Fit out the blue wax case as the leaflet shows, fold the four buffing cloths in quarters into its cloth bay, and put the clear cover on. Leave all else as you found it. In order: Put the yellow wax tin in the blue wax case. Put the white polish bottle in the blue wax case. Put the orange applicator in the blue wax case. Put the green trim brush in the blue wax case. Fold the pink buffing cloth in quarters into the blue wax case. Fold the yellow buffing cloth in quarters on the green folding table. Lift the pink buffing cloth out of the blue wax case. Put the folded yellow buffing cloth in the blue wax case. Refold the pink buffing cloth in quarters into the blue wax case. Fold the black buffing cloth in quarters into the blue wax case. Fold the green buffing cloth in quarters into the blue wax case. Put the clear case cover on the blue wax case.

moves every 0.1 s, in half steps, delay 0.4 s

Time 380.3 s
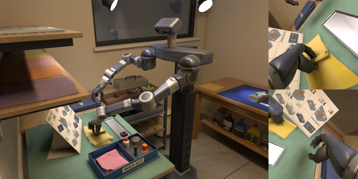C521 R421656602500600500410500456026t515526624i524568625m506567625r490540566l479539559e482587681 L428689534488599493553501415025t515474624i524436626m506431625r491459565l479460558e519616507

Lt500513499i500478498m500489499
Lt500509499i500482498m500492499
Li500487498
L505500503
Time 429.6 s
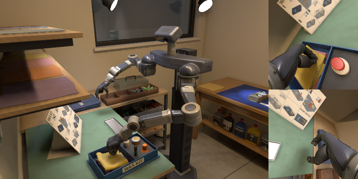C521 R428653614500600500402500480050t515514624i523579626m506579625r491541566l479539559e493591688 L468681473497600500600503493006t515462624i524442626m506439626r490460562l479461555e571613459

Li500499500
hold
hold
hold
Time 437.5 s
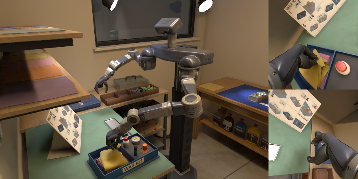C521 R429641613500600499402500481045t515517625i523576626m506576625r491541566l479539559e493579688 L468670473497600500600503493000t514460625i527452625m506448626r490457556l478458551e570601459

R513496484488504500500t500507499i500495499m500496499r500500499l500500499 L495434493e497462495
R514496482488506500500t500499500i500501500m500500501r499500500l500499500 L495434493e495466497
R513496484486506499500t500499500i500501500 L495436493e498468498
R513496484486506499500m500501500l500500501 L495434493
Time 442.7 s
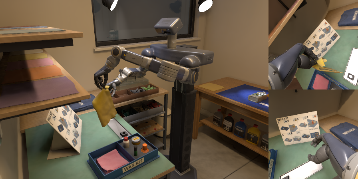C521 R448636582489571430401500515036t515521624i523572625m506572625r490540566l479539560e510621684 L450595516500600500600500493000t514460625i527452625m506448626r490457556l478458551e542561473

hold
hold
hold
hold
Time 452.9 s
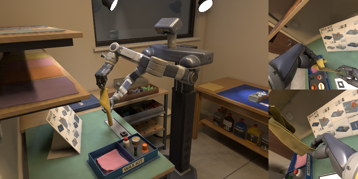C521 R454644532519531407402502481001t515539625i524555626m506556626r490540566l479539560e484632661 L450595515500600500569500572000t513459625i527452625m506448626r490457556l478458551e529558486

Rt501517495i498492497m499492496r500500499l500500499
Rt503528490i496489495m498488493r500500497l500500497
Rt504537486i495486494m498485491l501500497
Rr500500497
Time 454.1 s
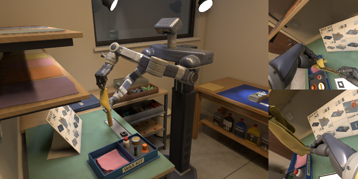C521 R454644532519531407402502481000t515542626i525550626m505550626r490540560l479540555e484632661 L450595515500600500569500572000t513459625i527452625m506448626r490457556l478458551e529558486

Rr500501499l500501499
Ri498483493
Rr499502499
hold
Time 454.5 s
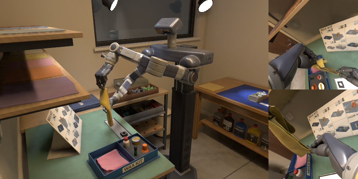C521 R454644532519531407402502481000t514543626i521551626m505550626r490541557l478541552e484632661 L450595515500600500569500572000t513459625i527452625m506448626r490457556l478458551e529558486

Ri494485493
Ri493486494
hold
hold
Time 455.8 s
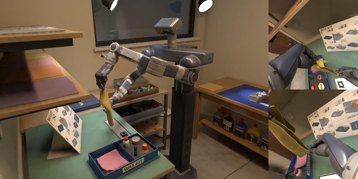C521 R454644532519531407402502481000t515542626i527548625m505550626r490543556l478541551e485633661 L450595515500600500569500572000t513459625i527452625m506448626r490457556l478458551e529558486

Re538534481
Re539534477
Re542536474
Re547536469
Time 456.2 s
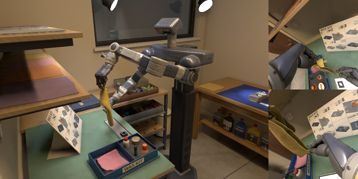C521 R454644532519531407402502481000t515542626i527548625m505550626r490543556l478541551e493641659 L450595515500600500569500572000t513459625i527452625m506448626r490457556l478458551e529558486

Re550534463
Re553534458
Re554532452
R496500509504498503500e527516475 L504504501502498502500
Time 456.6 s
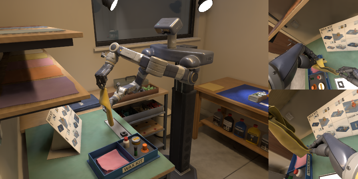C521 R454644532519531407402502481000t515542626i527548625m505550626r490543556l478541551e503649653 L450595515500600500569500572000t513459625i527452625m506448626r490457556l478458551e529558486

R489500524509494506500e489492512 L506510501
R479498543516490509500e456470546 L510516502503498505500
R471492555520488514500e436452565 L512522502507498507500
R468484559524488515500e432442568 L512526502507498507500
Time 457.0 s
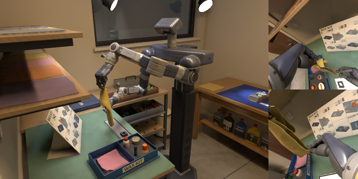C521 R454644532519531407402502481000t515542626i527548625m505550626r490543556l478541551e513654646 L450595515500600500569500572000t513459625i527452625m506448626r490457556l478458551e529558485

R466478557524488515500 L512526502507498507500
R468474551524486515500 L512526500507498507500
R470470547524486515500 L514526501507498507500
R471464541524486515500 L514526503507498507500
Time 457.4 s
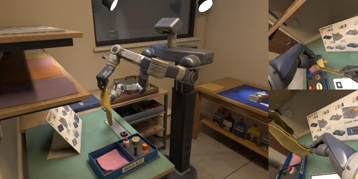C521 R448643544523547415404496472000t515542626i527549625m505550626r490543556l478541551e502645658 L452600516495600504568500573000t513459625i527452625m506448626r490457556l478458551e531561482

R472462537524486515500 L512526502507500507500
R475458532524486515500 L512526500507498507500
R477454526524488515500e450428515 L512526500507498507500
R480450518524488515500e449424508 L514526501507498507500
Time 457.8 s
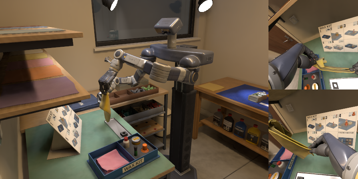C521 R441638554525562425408492463000t515543626i527549625m505550626r490543556l478541551e490631668 L454605517490599508567500574000t513459625i527452625m506448626r490457556l478458551e534566478

R483448513524486515500 L514526501507498505500
R486446507524486515500 L512526500505498505500
R487446504524486515500 L512528500505498507500
R491444496524486515500 L514526501507498507500
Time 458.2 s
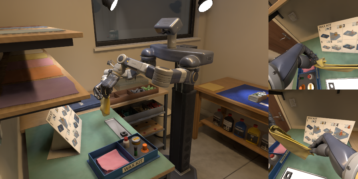C521 R435628562524578442414490451000t515543626i527549625m505550626r490543556l478541551e479615671 L456612517484598514566500575000t513459625i527452625m506448626r490457556l478458551e536570474

R494442491524488515500 L514526501507498507500e515518487
R499444484525488517500e461420472 L515526499507498507500
R502444478525486517500e461420460 L515528499507498507500
R505444473524486515500e465424452 L515528499505498507500
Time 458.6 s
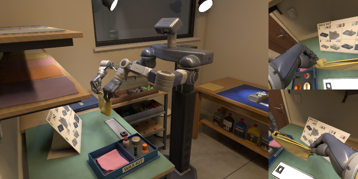C521 R432619563520588458420490441000t515543626i527549625m505550626r490543556l478541551e470600669 L457617518480596517565500576000t513459625i527452625m506448626r490457556l478458551e539575471

R509446467524488515500e469426449 L513528498505498507500
R511450463524488515500e471432439 L513528498505498507500
R516452458524486515500e469456429 L515532499505498505500
R516458460520488514500e471480429 L515528497505498505500
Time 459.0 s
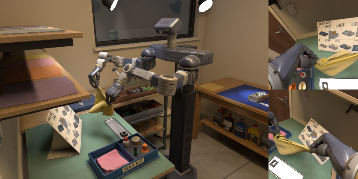C521 R431606559512597479428494430000t515543625i527549625m505550626r490543556l478541551e462584661 L459624519473594522564500577000t514459625i527452625m506448626r490457556l478458551e542579469

R512470470514492511500e478492437 L513522496
R505482483509496506500e486500458 L511514498500500500500
Re494502480
hold
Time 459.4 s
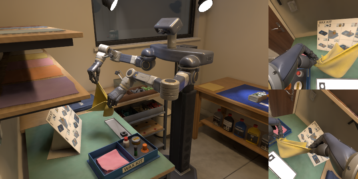C521 R434597551504600494436498424000t515543625i527549625m505550626r490543556l478541551e456573646 L460628520468591526563500578000t514458625i527452625m506447627r490457556l478458551e545584467

R497494505 L505506497
hold
R497494504
hold
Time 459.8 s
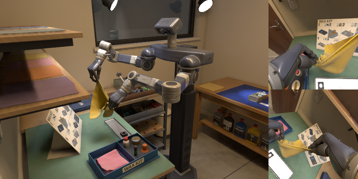C521 R435595548500600500438501422000t515543625i527549625m505550626r490543556l478541551e454573641 L461630520467590527562499578000t514458625i527452625m506447627r490457556l478458551e545586466

hold
hold
hold
hold
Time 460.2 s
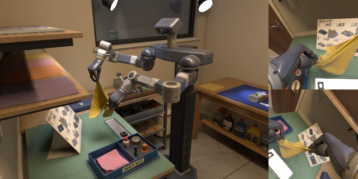C521 R435595548500600500438500422000t515543625i527549625m505550626r490543556l478541551e454573641 L461630520467590527562499578000t514458625i527452625m506447627r490457556l478458551e545586466

hold
L505506495498500500500t504474488i493510496m499514492l500500501
Lt502492495i496499499m500501496r500502504l501501503
L507506497t501514500i498483501m500485500r500503508l501502507
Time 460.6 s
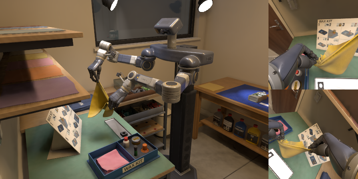C521 R435595548500600500438500422000t515543625i527549625m505550626r490543556l478541551e454573641 L461630520467590527562499578000t514458625i527452625m506447627r490457556l478458551e545586466

L507506497t500521500i501480500m499485499r500502506l500502505
Lt499523500i499480497m500481499l500501503
Lt499512500i499488498m500491499r500500502l500500502
Li499496500m500496500r500500502
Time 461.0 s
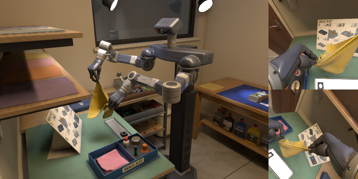C521 R435595548500600500438500422000t515543625i527549625m505550626r490543556l478541551e454573641 L461630519466590528562500578000t515458624i525448626m507445626r490458558l478459553e546586466

Lt500499501r500500502
Lt500499500r500500502l501500501
hold
hold
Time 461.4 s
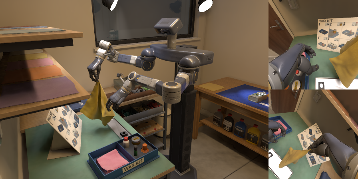C521 R435594548500600500438500422000t515543625i527549625m505550626r490543556l478541551e454573642 L462631519467590527562500578038t515480624i524427625m506427625r490460564l478461558e546586466

L509496496504502503500l500500501
L518494493507504507500
L527490489512506513500
L533486486515506517500
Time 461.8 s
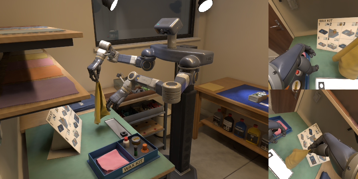C521 R434594548500600500438500422000t515543625i527549625m505550626r490543556l478541551e454573642 L462631519467590527562500578036t515479624i524427626m506427625r490460566l479461559e546586466

L536484483515506519500
L534486484515508517500e580524479
L527490489512506513500
L520492494508504510500
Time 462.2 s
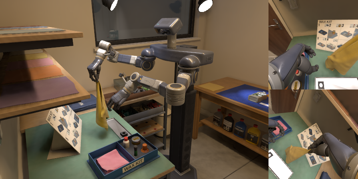C521 R434594548500600500438500422000t515543625i527549625m505550626r490543556l478541551e454573642 L465629517462586533565499576036t515479624i524428626m506427625r490460566l479461560e557590461

hold
hold
hold
hold
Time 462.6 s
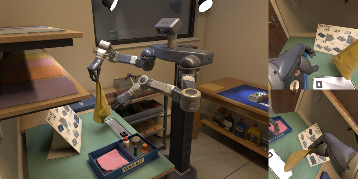C521 R435594548500600500438500422000t515543625i527549625m505550626r490543556l478541551e454573642 L471626515454577544569500573036t515479624i524428626m506427625r490460566l479461560e570595458

hold
hold
hold
hold
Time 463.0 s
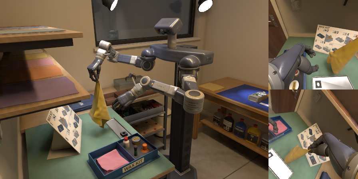C521 R434594548500600500438500422000t515543625i527549625m505550626r490543556l478541551e454573641 L471626515453577544569500573036t515479624i524428626m506427625r490460566l479461560e571595458

hold
hold
hold
hold
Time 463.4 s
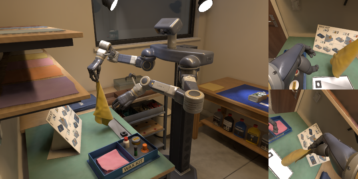C521 R435594548500600500438500422000t515543626i527549625m505550626r490543556l478541551e454573642 L472626515453577544569500573036t515479624i524428626m506427625r490460566l479461560e571595458

hold
hold
hold
hold
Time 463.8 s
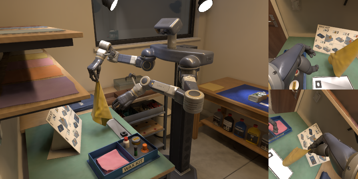C521 R435594548500600500438500422000t515543625i527549625m505550626r490543556l478541551e454573642 L471626515453577544569500573036t515479624i524428626m506427625r490460566l479461560e571595458

hold
hold
hold
hold
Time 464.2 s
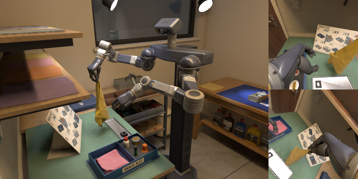C521 R435594548500600500438500422000t515543625i527549625m505550626r490543556l478541551e454573642 L471626515453577544569500573036t515479624i524428626m506427625r490460566l479461560e571595458

hold
hold
hold
hold
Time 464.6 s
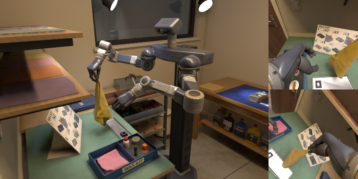C521 R435594548500600500438500422000t515543625i527549625m505550626r490543556l478541551e454573642 L471626515453577544569500573036t515479624i524428626m506427625r490460566l479461560e571595458

hold
hold
hold
hold
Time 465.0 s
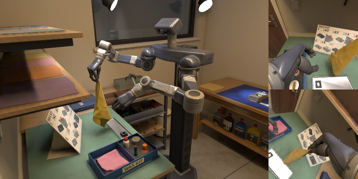C521 R435594548500600500438500422000t515543626i527549625m505550626r490543556l478541551e454573642 L471626515453577544569500573036t515479624i524428626m506427625r490460566l479461560e571595458

hold
hold
hold
hold
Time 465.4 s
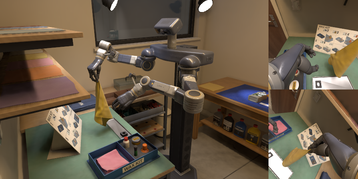C521 R435594548500600500438500422000t515543625i527549625m505550626r490543556l478541551e454573642 L471626515453577544569500573036t515479624i524428626m506427625r490460566l479461560e571595458

hold
hold
hold
hold
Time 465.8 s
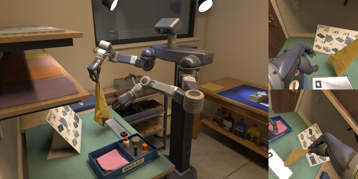C521 R435594548500600500438500422000t515543625i527549625m505550626r490543556l478541551e454573642 L471626515453577544569500573036t515479624i524428626m506427625r490460566l479461560e571595458

hold
hold
hold
hold
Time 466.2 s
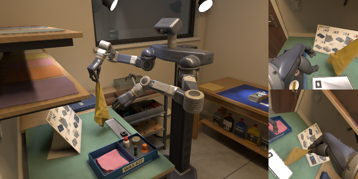C521 R435594548500600500438500422000t515543625i527549625m505550626r490543556l478541551e454573642 L471626515453577544569500573036t515479624i524428626m506427625r490460566l479461560e571595458

hold
hold
hold
hold
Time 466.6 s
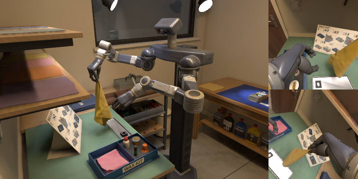C521 R435594548500600500438500422000t515543625i527549625m505550626r490543556l478541551e454573642 L471626515453577544569500573036t515479624i524428626m506427625r490460566l479461560e571595458

hold
hold
hold
hold
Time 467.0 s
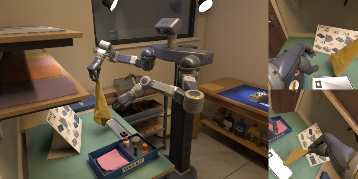C521 R435594548500600500438500422000t515543625i527549625m505550626r490543556l478541551e454573642 L471626515453577544569500573036t515479624i524428626m506427625r490460566l479461560e571595458

hold
hold
hold
hold
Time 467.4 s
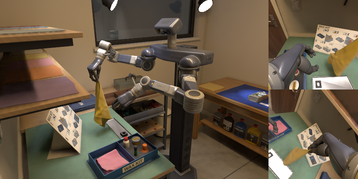C521 R435594548500600500438500422000t515543625i527549625m505550626r490543556l478541551e454573642 L471626515453577544569500573036t515479624i524428626m506427625r490460566l479461560e571595458

hold
hold
hold
hold
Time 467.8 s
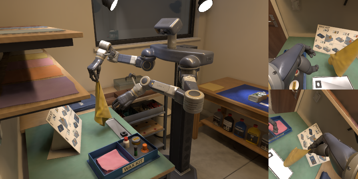C521 R435594548500600500438500422000t515543625i527549625m505550626r490543556l478541551e454573642 L471626515453577544569500573036t515479624i524428626m506427625r490460566l479461560e571595458

hold
hold
hold
hold
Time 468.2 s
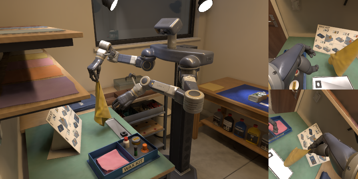C521 R435594548500600500438500422000t515543625i527549625m505550626r490543556l478541551e454573642 L471626515453577544569500573036t515479624i524428626m506427625r490460566l479461560e571595458

hold
hold
hold
hold
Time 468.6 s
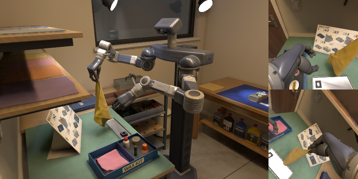C521 R435594548500600500438500422000t515543625i527549625m505550626r490543556l478541551e454573642 L471626515453577544569500573036t515479624i524428626m506427625r490460566l479461560e571595458

hold
hold
hold
R502498500500494500500 L502500502502502502500i500501500
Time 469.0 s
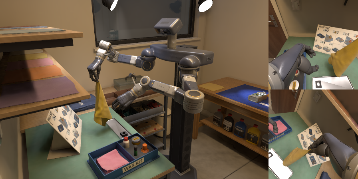C521 R435594548500600500438500422000t515543625i527549625m505550626r490543556l478541551e454573642 L471626515453577544569500573036t515479624i524428626m506427625r490460566l479461560e571595458

R502498500500488500500 L500504502t501494499i500504499m500503499r500500499l500500499
R504500499500484500500 L498506502504502503500t500497500i500503500m500503500r500500499l501500500
R504500499500480502500 L497504504t501494499i500504499m500503499l500500499
R504498499500478502500 L499504504502502502500t501487497i499507498m500507498r500500497l500500498
R504498499500476500500 L499504504504502503500t500499500i500501500m500501500r500500501l500501500
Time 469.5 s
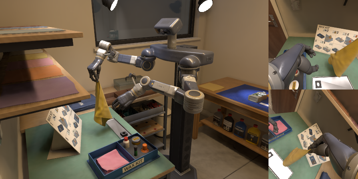C521 R434594548500600500440500420000t515543625i527549625m505550626r490543556l478541551e454574641 L471626515453576545569500572036t515479624i524428626m506427625r490460566l479461560e572596458

R504498499500476500500 L497506504504502503500t500495500i500503500m500503500r500500499l500500499
R504500499500478500500 L495510505504504503500t499508502i501496501m500497501r500500502l500500502
R502500498500478500500 L495510507505504505500m500498501
R504498499500476500500 L495508505505502505500
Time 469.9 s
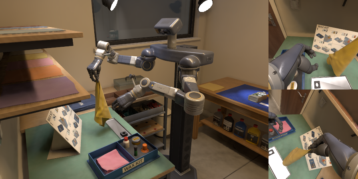C521 R435594548500600500453500412000t515543625i527548625m505550626r490543556l478541551e453577641 L470628515453574547570500571019t516468622i523435624m506434624r490460564l478461558e572598458

R504498499500476500500e498502491 L495510505505504505500
R505498497500478500500 L495510505505504505500
R505498497500478500500 L495510505505502505500
R504498499500476500500 L495508505505504505500
